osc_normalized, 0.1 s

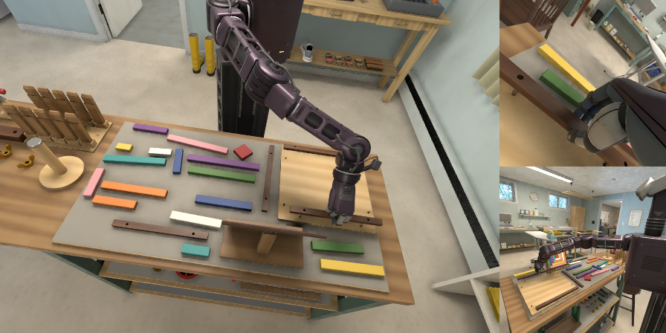R 669 1 69, 0 1 -100, 91 -42 0, 13, tips 13 26 104, 20 51 105, 5 51 105, -9 35 47, -18 35 43. Base. Camera 841 -367 665, -53 26 -81, 32 94 9

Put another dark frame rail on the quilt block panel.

[0.000, 0.000, -0.013, 0.000, 0.000, 0.000, 1.00, 0.000, 0.000, 0.000, 0.000, 0.000, 0.000, 0.000, 0.000, 0.000, 0.000, 0.000, 0.000, 0.000, 0.000, 0.000, 0.000, 0.000, 0.000]
